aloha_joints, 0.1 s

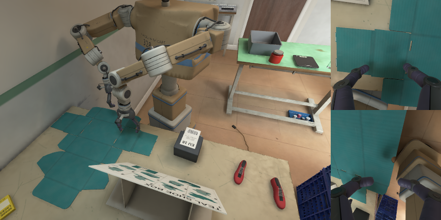R joints 75 42 -104 117 -51 -24 -53, 330 -166 68, 15 32 -94, -86 -42 -28, 46, tips 0 -32 130, 0 31 131. L joints 89 -13 -123 68 -61 2 -66, 413 41 64, 13 5 -99, 49 -87 2, 74, tips 0 46 146, 0 -45 147. Torso joints 572. Base. Camera 683 551 735, -53 -47 -70, -64 77 -3
[1.557, -0.225, -2.144, 1.188, -1.063, 0.039, -1.157, 0.59, 0.000, 0.046, 0.146, 0.000, -0.045, 0.147, 1.302, 0.724, -1.808, 2.048, -0.897, -0.413, -0.917, 0.36, 0.000, -0.032, 0.130, 0.000, 0.031, 0.131, 0.572, 0.000, 0.000, 0.000]

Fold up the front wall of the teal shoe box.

[1.558, -0.222, -2.142, 1.197, -1.063, 0.034, -1.153, 0.59, 0.000, 0.045, 0.146, 0.000, -0.045, 0.147, 1.302, 0.724, -1.808, 2.053, -0.898, -0.416, -0.914, 0.37, 0.000, -0.031, 0.131, 0.000, 0.031, 0.131, 0.572, 0.027, -0.003, -0.059]
